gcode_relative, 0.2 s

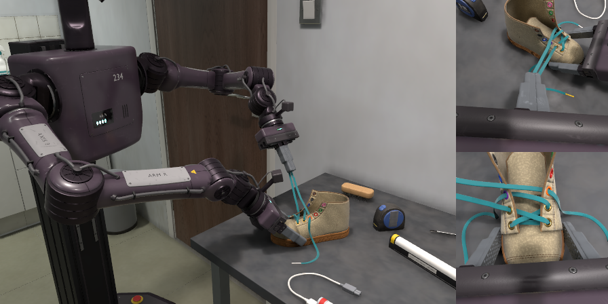R 605 115 23, 57 48 -67, 64 -77 0, 80. L 546 231 141, 56 -32 -77, -49 -87 0, 0. Base. Camera 888 -676 547, -48 81 -35, 87 50 -3

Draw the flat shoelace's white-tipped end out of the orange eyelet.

T1 G91 G1 X0.0 Y0.0 Z0.0 A0.0 B0.0 C0.0 S70.2
